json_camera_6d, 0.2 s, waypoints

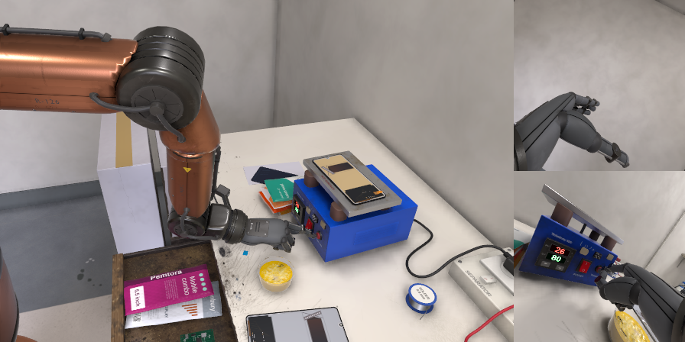R 64 146 790, 50 54 68, 86 -19 -47, 0, tips 27 65 79, 24 91 103, 5 33 54, -9 32 49. L -748 -287 837, 57 -48 66, 80 51 -31, 81, tips 13 10 103, 18 -89 104, 3 -89 105, -11 -90 102. Camera 591, 2 -83 -56
{"right": {"position": [0.064, 0.146, 0.790], "rotation": [0.122, -0.822, 0.556, 0.860, -0.192, -0.473], "gripper": 0.000, "thumb": [0.027, 0.065, 0.079], "index": [0.024, 0.091, 0.103], "middle": [0.005, 0.033, 0.054], "ring": [-0.009, 0.032, 0.049]}, "left": {"position": [-0.748, -0.287, 0.837], "rotation": [0.188, -0.708, -0.681, 0.799, 0.514, -0.313], "gripper": 0.081, "thumb": [0.013, 0.010, 0.103], "index": [0.018, -0.089, 0.104], "middle": [0.003, -0.089, 0.105], "ring": [-0.011, -0.090, 0.102]}}

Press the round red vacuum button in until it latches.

{"right": {"position": [0.048, 0.144, 0.781], "rotation": [0.110, -0.817, 0.566, 0.869, -0.198, -0.454], "gripper": 0.000, "thumb": [0.027, 0.065, 0.079], "index": [0.026, 0.095, 0.101], "middle": [0.005, 0.033, 0.054], "ring": [-0.009, 0.032, 0.050]}, "left": {"position": [-0.748, -0.287, 0.837], "rotation": [0.189, -0.708, -0.681, 0.799, 0.514, -0.313], "gripper": 0.081, "thumb": [0.013, 0.010, 0.103], "index": [0.018, -0.089, 0.104], "middle": [0.003, -0.089, 0.105], "ring": [-0.011, -0.090, 0.102]}}
